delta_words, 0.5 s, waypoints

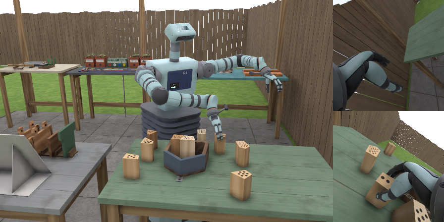R 270 579 1383, 26 95 -20, -19 -16 -97, 52, tips 13 6 105, 18 70 105, 4 71 105. L 635 419 1694, 14 97 -22, -49 26 83, 68, tips 13 1 105, 18 -79 106, 3 -79 105. Base. Camera 1491, 0 30 95, 100 2 0

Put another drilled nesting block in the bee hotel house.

R down 4 tipaway 0 close 9t500505500i500494500m500495500 L right 0 tipaway 0 open 1i500500500m500500500 B500500500
